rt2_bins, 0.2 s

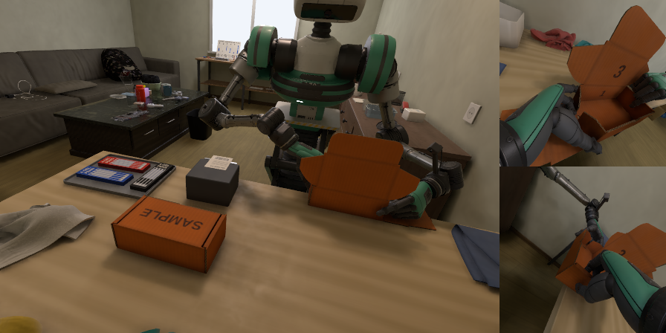R 429 61 38, 13 23 -96, -4 97 23, 0, tips 15 37 123, 17 56 124, 6 48 64, -10 43 56, -22 42 51. L 434 247 22, -7 -86 -50, -100 10 -2, 79, tips 18 14 122, 26 -117 119, 6 -44 74, -9 -40 66, -20 -39 59. Base. Camera 1093 17 412, -86 -19 -46, -26 96 8

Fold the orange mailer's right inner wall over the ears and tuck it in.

0 128 128 132 126 128 128 255 128 128 128 128 128 128 128 128 128 128 128 128 128 128 128 128 128 128 128 128 128 85 128 128 128 128 128 128 128 128 128 128 128 128 128 128 128 128 128 128
